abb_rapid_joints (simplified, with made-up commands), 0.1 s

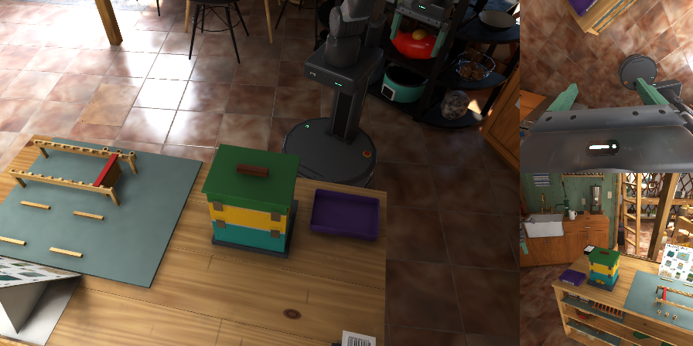R joints -48 38 27 0 115 55, 493 381 1322, 0 0 -100, -13 -99 0, 110. Torso joints 489. Base. Camera 1467 591 1893, -51 -38 -77, -59 81 -1
MoveAbsJ [-47.8,37.7,27.3,0.0,115.0,55.5], v10, fine, tool0;
g_MoveTo 110.0;
Set_torso [489.0];
Set_base [0.0,0.0,0.0];

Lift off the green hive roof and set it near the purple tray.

MoveAbsJ [-47.7,37.7,27.2,0.0,115.1,55.4], v10, fine, tool0;
Set_base [2.7,-1.1,0.1];
